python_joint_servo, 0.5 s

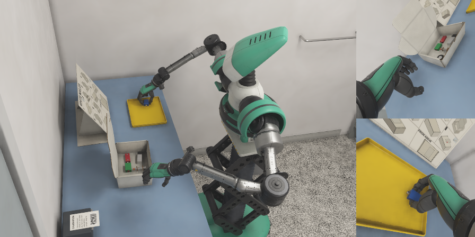R joints 75 99 -101 103 67 -25 27, 407 -516 868, 1 0 -100, 99 -13 1, 24, tips 15 28 124, 23 67 125, 6 67 125, -10 40 63, -21 39 57. L joints 34 75 -33 119 76 -48 3, 480 235 1002, 14 -10 -99, -81 56 -17, 52, tips 15 -13 124, 21 -80 125, 4 -80 125, -13 -81 121, -28 -83 109. Torso joints 303. Base. Camera 659 1248 2150, -20 -76 -62, -97 23 3
right.servo_j([1.317, 1.722, -1.764, 1.802, 1.168, -0.443, 0.478])
right.gripper.move(0.024)
right.move_thumb(0.015, 0.028, 0.124)
right.move_index(0.023, 0.067, 0.125)
right.move_middle(0.006, 0.067, 0.125)
right.move_ring(-0.010, 0.040, 0.063)
right.move_little(-0.021, 0.039, 0.057)
left.servo_j([0.595, 1.302, -0.582, 2.080, 1.318, -0.835, 0.049])
left.gripper.move(0.052)
left.move_thumb(0.015, -0.013, 0.124)
left.move_index(0.021, -0.080, 0.125)
left.move_middle(0.004, -0.080, 0.125)
left.move_ring(-0.013, -0.081, 0.121)
left.move_little(-0.028, -0.083, 0.109)
torso.move(0.303)
base.move(0.000, 0.000, 0.000)

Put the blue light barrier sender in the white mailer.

right.servo_j([1.341, 1.785, -1.680, 1.864, 1.251, -0.542, 0.398])
right.gripper.move(0.009)
right.move_thumb(0.020, 0.068, 0.105)
right.move_index(0.020, 0.045, 0.117)
right.move_middle(0.005, 0.046, 0.116)
right.move_ring(-0.010, 0.041, 0.057)
right.move_little(-0.021, 0.040, 0.053)
left.servo_j([0.594, 1.305, -0.581, 2.080, 1.321, -0.833, 0.048])
